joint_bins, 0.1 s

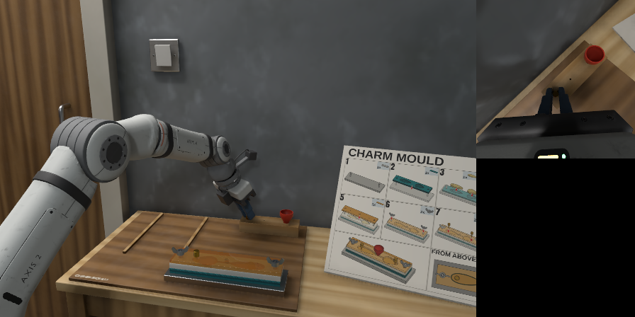R joints -12 43 67 -17 44 -146, 812 120 55, 48 -10 -87, -20 -98 0, 12. Torso joints 321. Base. Camera 50 -509 498, 72 63 -28, 66 -75 0

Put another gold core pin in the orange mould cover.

128 128 128 128 128 128 15 128 128 128 128
